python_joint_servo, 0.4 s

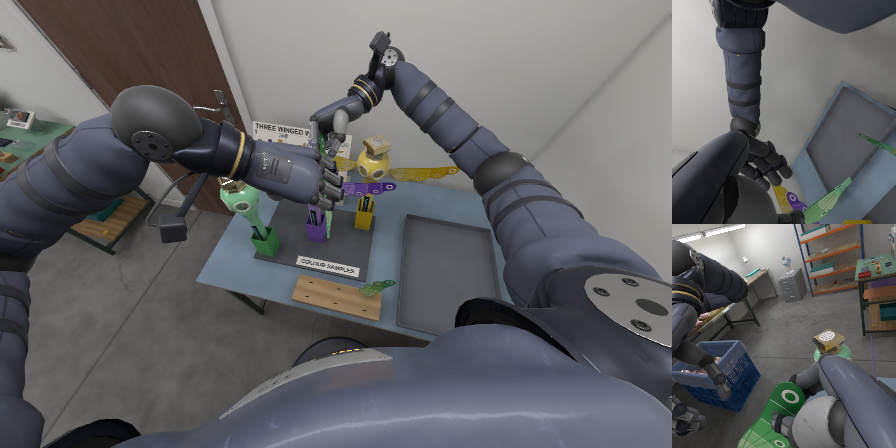R joints 64 36 -48 83 124 -91 2, 463 -96 501, -76 32 -57, 41 91 -4, 0, tips 14 43 124, 21 54 125, 6 52 125, -10 43 56, -22 42 51. L joints 77 32 -64 125 95 -61 -41, 364 -52 508, 34 -35 -87, 56 82 -12, 33, tips 15 -23 124, 21 -71 125, 4 -70 125, -12 -71 121, -28 -74 109. Torso joints 873. Base. Head -16 57. Camera 117 -19 811, 52 -15 -84, -28 -96 0
right.servo_j([1.110, 0.628, -0.845, 1.444, 2.170, -1.597, 0.037])
right.gripper.move(0.000)
right.move_thumb(0.014, 0.043, 0.124)
right.move_index(0.021, 0.054, 0.125)
right.move_middle(0.006, 0.052, 0.125)
right.move_ring(-0.010, 0.043, 0.056)
right.move_little(-0.022, 0.042, 0.051)
left.servo_j([1.338, 0.552, -1.110, 2.188, 1.656, -1.067, -0.723])
left.gripper.move(0.033)
left.move_thumb(0.015, -0.023, 0.124)
left.move_index(0.021, -0.071, 0.125)
left.move_middle(0.004, -0.070, 0.125)
left.move_ring(-0.012, -0.071, 0.121)
left.move_little(-0.028, -0.074, 0.109)
torso.move(0.873)
base.move(0.000, 0.000, 0.000)
head.move(-0.280, 0.995)

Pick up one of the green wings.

right.servo_j([1.124, 0.626, -0.846, 1.434, 2.169, -1.594, 0.075])
right.move_thumb(0.018, 0.077, 0.104)
right.move_index(0.020, 0.038, 0.118)
right.move_middle(0.004, 0.033, 0.114)
right.move_ring(-0.011, 0.043, 0.056)
left.servo_j([1.307, 0.532, -1.143, 2.166, 1.594, -1.038, -0.709])
left.move_thumb(0.015, -0.022, 0.124)
left.move_index(0.021, -0.071, 0.126)
